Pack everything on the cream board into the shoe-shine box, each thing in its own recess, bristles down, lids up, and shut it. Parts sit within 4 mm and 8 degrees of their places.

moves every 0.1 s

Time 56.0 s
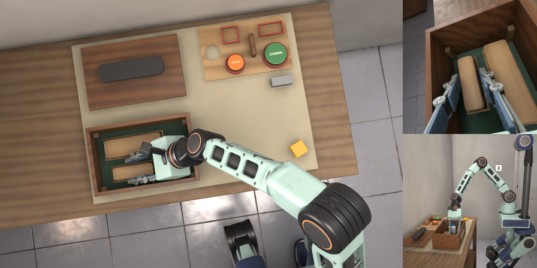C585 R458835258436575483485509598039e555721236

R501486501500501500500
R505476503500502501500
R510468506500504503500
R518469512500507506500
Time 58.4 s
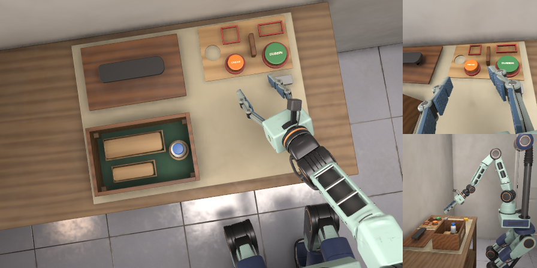C585 R537818307466565568590502543074e579703210

R531512512491515495500e484500501
R528514514490514495500e480502506
R526516514489514495500e480505511
R525521513490512496500e484508518
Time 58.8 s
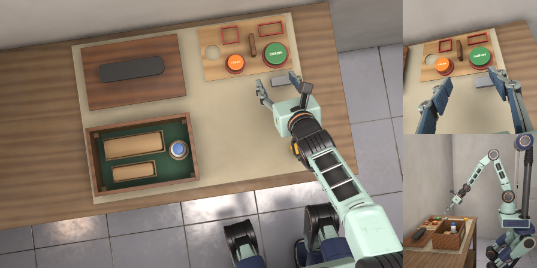C585 R549825313484577562597502523074e572704213

R523524512492509497500e487510523
R516522508495506498500e489509520
R506516504e491507513
R501507501e493504505
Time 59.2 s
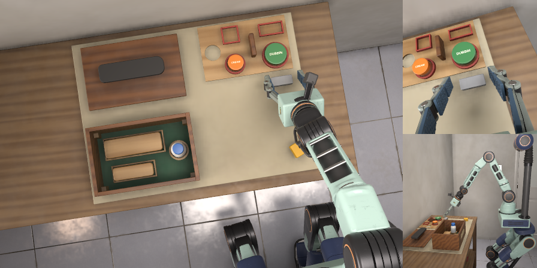C585 R554833316490581558599501516074e568708221

R500502500
hold
hold
R500505500
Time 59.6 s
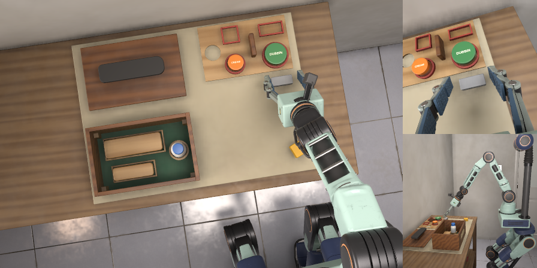C585 R554834316490581558599501516074e567708221

R501511500
R500513500
R499512500
R500509500
